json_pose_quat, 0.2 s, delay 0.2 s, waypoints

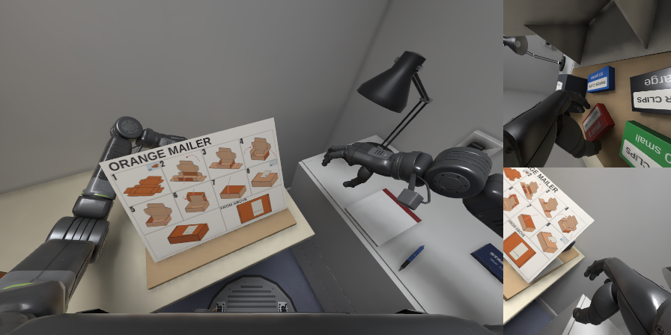R 380 -239 1054, 26 22 -94, 72 60 34, 64, tips 15 7 124, 23 86 125, 6 87 126, -10 41 66, -21 39 60. L 551 258 927, 44 -8 -89, 17 99 0, 64, tips 15 -7 124, 24 -87 125, 6 -87 125, -10 -41 66, -21 -39 60. Base. Camera 71 -1 1445, 64 0 -77, 0 -100 0
{"right": {"position": [0.380, -0.239, 1.054], "rotation": [0.072, 0.418, 0.892, 0.157], "gripper": 0.064, "thumb": [0.015, 0.007, 0.124], "index": [0.023, 0.086, 0.125], "middle": [0.006, 0.087, 0.126], "ring": [-0.010, 0.041, 0.066], "little": [-0.021, 0.039, 0.060]}, "left": {"position": [0.551, 0.258, 0.927], "rotation": [0.230, 0.081, 0.969, -0.021], "gripper": 0.064, "thumb": [0.015, -0.007, 0.124], "index": [0.024, -0.087, 0.125], "middle": [0.006, -0.087, 0.125], "ring": [-0.010, -0.041, 0.066], "little": [-0.021, -0.039, 0.060]}, "base": [0.000, 0.000, 0.000]}

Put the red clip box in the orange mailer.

{"right": {"position": [0.381, -0.239, 1.054], "rotation": [0.069, 0.415, 0.893, 0.160], "gripper": 0.065, "ring": [-0.010, 0.041, 0.064]}, "left": {"position": [0.551, 0.258, 0.911], "rotation": [0.231, 0.077, 0.970, -0.020], "thumb": [0.015, -0.008, 0.124], "index": [0.024, -0.086, 0.125], "little": [-0.021, -0.039, 0.059]}, "base": [0.000, -0.001, 0.000]}
